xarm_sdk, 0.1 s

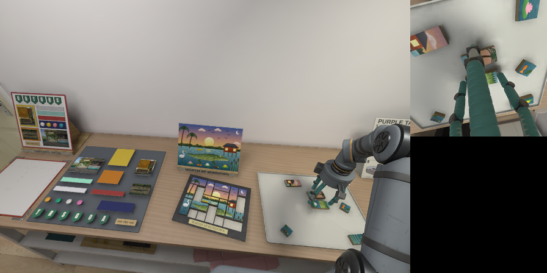R 496 -271 31, -1 0 -100, 54 -84 0, 84. Base. Camera 23 178 777, 73 8 -67, 11 -99 0
arm.set_servo_cartesian([495.8, -270.9, 31.3, -179.9, 0.3, 32.4])
arm.set_gripper_position(560)
base.move(0.0, 0.0, 0.0)

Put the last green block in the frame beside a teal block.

arm.set_servo_cartesian([492.2, -256.0, 55.7, -179.9, 0.3, 35.4])
arm.set_gripper_position(535)
